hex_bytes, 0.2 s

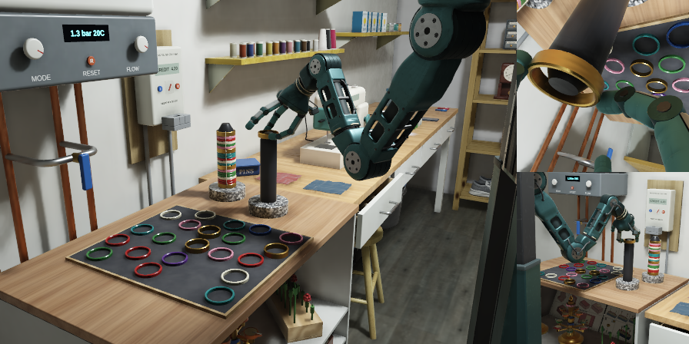R 34 284 1258, -55 83 -5, 12 2 -99, 88, tips 0 -70 152, 2 1 147, -73 42 153. Base. Camera 523, 0 30 96, 100 0 0

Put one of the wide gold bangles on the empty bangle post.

8908078E57F6803802827800800800800800800800800800800800800
